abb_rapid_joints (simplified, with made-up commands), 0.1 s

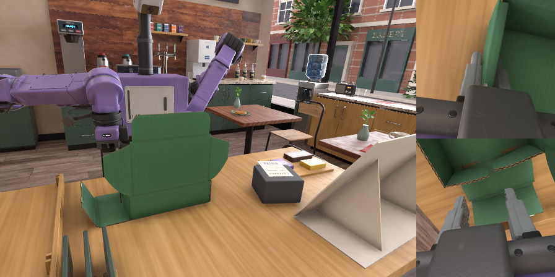R joints 102 48 89 101 -41 -117 11, 497 -184 111, -1 2 -100, 99 -13 -1, 50. L joints 137 7 37 115 -87 -46 121, 518 63 22, 55 2 -84, 5 -100 1, 13. Torso joints 683. Base. Camera 1132 -216 401, -85 41 -31, 42 91 5
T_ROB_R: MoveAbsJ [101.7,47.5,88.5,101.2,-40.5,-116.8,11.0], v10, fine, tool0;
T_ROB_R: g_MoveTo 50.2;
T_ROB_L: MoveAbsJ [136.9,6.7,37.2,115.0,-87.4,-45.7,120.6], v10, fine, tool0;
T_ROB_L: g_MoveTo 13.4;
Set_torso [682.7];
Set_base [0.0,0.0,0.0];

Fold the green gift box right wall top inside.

T_ROB_R: MoveAbsJ [105.2,54.4,85.2,100.1,-35.8,-116.4,27.9], v300, fine, tool0;
T_ROB_R: g_MoveTo 12.2;
T_ROB_L: MoveAbsJ [136.1,5.4,36.2,115.0,-91.5,-45.6,124.7], v60, fine, tool0;
T_ROB_L: g_MoveTo 4.1;
Set_torso [681.8];
Set_base [0.2,0.0,0.0];
